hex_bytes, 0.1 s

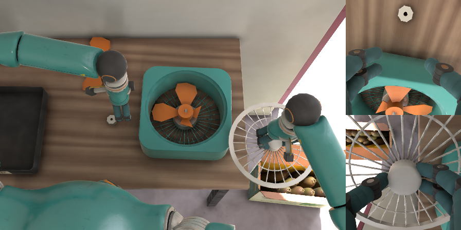R 277 985 288, 1 100 -1, -100 1 1, 32, tips 0 -25 145, 12 23 146, -12 25 146. L -139 1021 411, 0 100 0, -10 0 99, 52, tips 0 35 145, 12 -33 146, -12 -34 147. Base. Camera 1156, 0 94 35, 100 0 0

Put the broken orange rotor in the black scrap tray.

800800800800800800DE28008008008008008008008008006DE8047F98068058C5958800800800800800800800800800800800800
